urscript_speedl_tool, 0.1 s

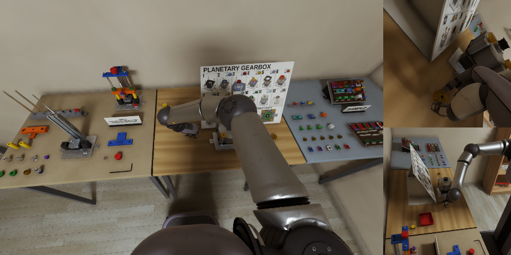R -1 640 378, 0 100 0, 100 0 9, 11, tips 13 22 104, 13 55 105, 6 37 55, -8 36 49. Base. Camera 669, 0 83 55, 100 0 0

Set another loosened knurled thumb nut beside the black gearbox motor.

speedl(in_tool([-0.002, -0.001, 0.007, 0.00, 0.00, 0.00]), a=5)
rq_move(255)
set_thumb([0.000, 0.000, 0.000])
set_index([0.000, 0.000, 0.000])
set_middle([0.000, 0.000, 0.000])
set_ring([0.000, 0.000, 0.000])
set_base([0.000, 0.000, 0.00])
